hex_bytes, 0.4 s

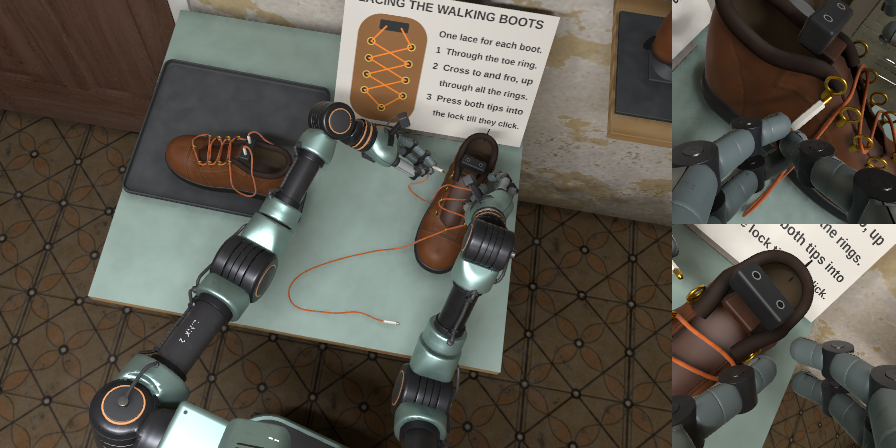R 305 1223 555, 21 64 74, 79 -56 27, 8, tips 0 -13 145, 12 12 147, -12 12 147. L 193 1274 621, 82 57 -13, 8 -33 -94, 0, tips 0 6 146, 12 -4 148, -12 -2 148. Base. Camera 2144, 1 93 36, 100 -1 0

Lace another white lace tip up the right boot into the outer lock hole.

9266737A9A49684931EF48008008008008008008008008007FF7EE820800800800FF3800800800800800800800800800800800800
